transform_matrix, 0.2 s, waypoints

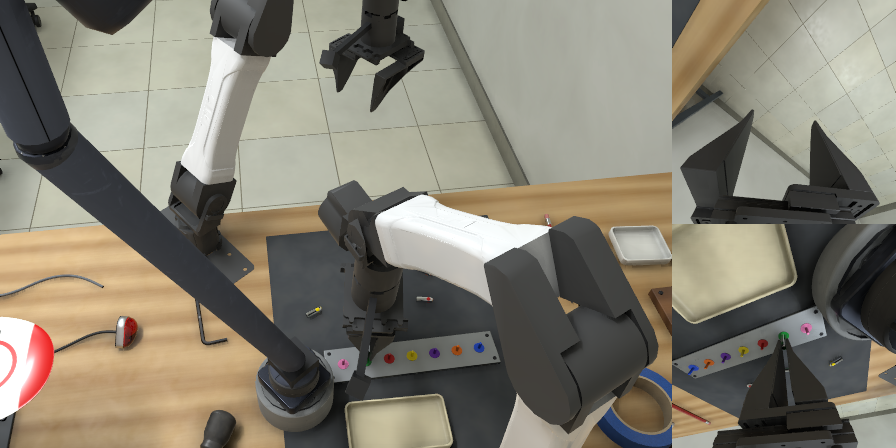R 100 -33 33, 7 10 -99, -70 72 2, 7. L 398 294 118, -3 -2 -100, -4 100 -2, 75. Camera -226 -295 780, 46 46 -76, 73 -69 2
right matrix: -0.714 -0.697 0.068 0.100 -0.690 0.717 0.097 -0.033 -0.117 0.022 -0.993 0.033; gripper: 0.007
left matrix: -0.999 -0.038 -0.034 0.398 -0.037 0.999 -0.024 0.294 0.035 -0.023 -0.999 0.118; gripper: 0.075

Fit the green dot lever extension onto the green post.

right gripper: 0.018
left matrix: -0.999 -0.038 -0.034 0.398 -0.037 0.999 -0.025 0.294 0.035 -0.023 -0.999 0.118
